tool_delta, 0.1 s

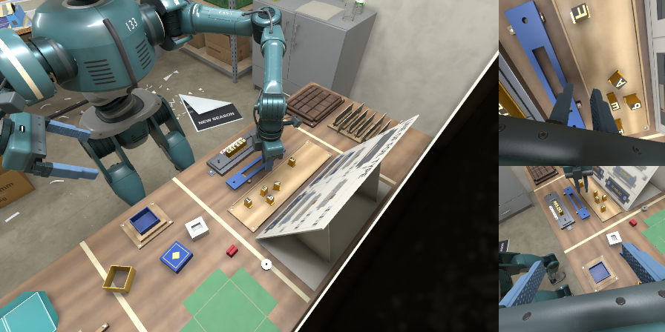R -326 394 369, 65 68 34, 46 0 -89, 110. L 54 617 533, -1 100 -1, 24 -1 -97, 26. Base. Camera 1534, 0 76 65, 100 0 0

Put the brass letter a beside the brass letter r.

R500500500 L506521501500500456500 B500500500
